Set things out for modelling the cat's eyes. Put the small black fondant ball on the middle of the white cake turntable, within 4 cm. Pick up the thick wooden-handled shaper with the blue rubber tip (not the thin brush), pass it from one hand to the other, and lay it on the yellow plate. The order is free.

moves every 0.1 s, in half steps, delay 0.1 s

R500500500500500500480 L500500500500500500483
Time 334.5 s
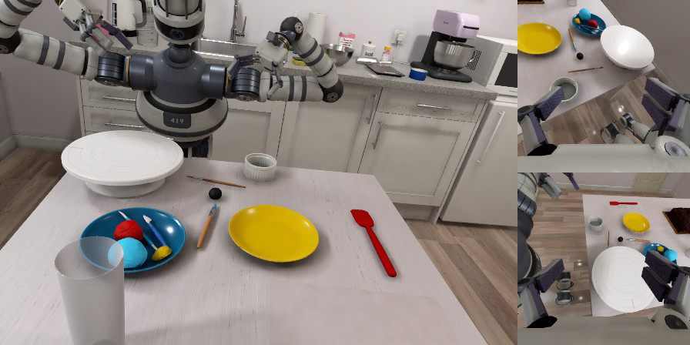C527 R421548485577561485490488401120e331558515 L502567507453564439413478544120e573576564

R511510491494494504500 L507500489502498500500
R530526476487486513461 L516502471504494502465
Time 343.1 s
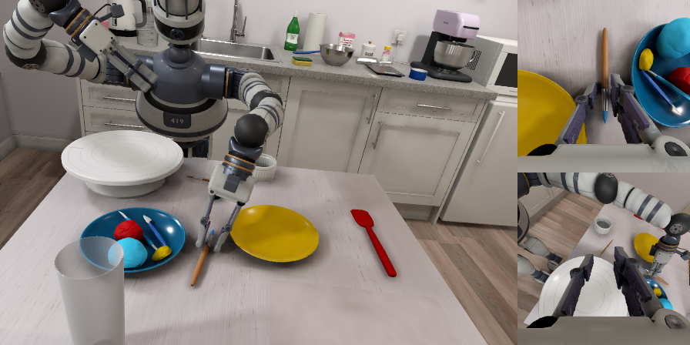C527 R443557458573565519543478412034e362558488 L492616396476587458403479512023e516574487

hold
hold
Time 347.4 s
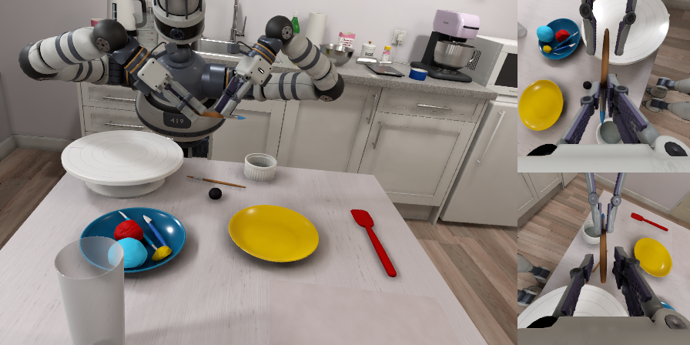C527 R472574462576564513535477409034e373563483 L490573469454582466460514590010e562563522

R504504500
hold
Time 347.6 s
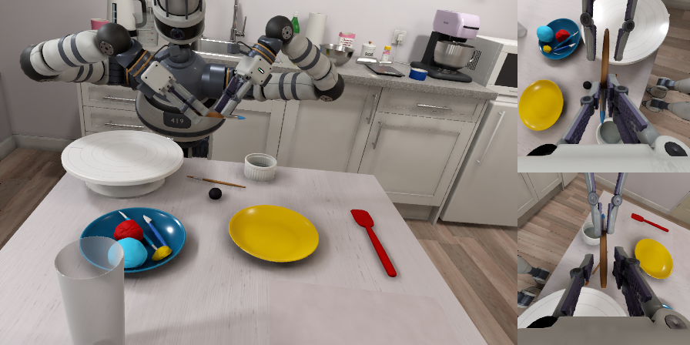C527 R473574462576564513535477409034e373563483 L490573469454582466460514590010e562563522

hold
hold
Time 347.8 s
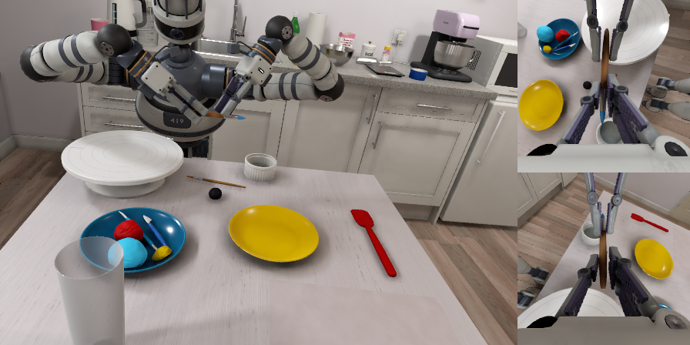C527 R473575462576564513535477409012e373563483 L490573469454582466460515590010e562563522

hold
hold
L500500500500500500523
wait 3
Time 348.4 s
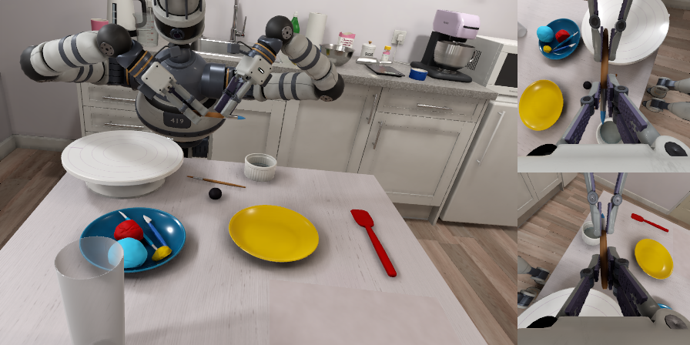C527 R473575462576564513535477409011e373563483 L490573469454582466460515590010e562563522

hold
hold
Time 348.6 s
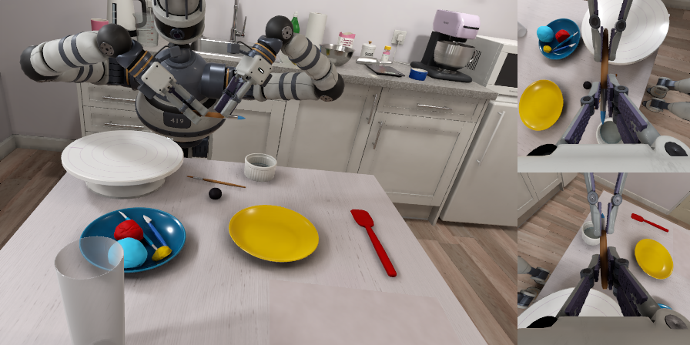C527 R473575462576564513535477409011e373563483 L490573469454582466460515590013e562563522

hold
hold
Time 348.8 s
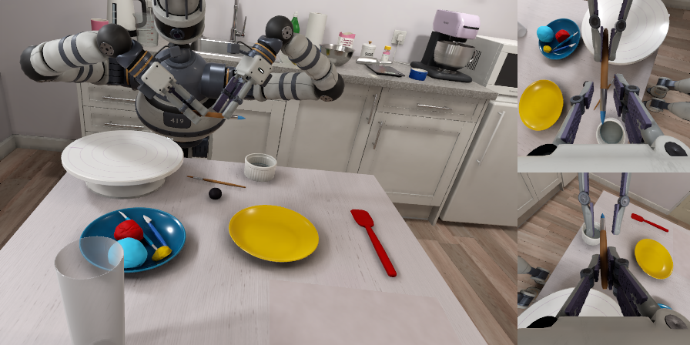C527 R473575462576564513535477409011e373563483 L490573469454582466460515590033e562563522

L506488506
L517464513
